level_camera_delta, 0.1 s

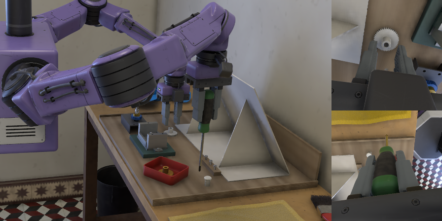R 119 412 1143, 0 100 1, -89 0 -46, 30. L 58 606 1599, 0 100 0, -92 0 -40, 30. Base. Camera 1486, 2 34 94, 100 -7 0

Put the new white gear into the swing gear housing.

R500500500500500500470 L501523499500509500500 B500500500
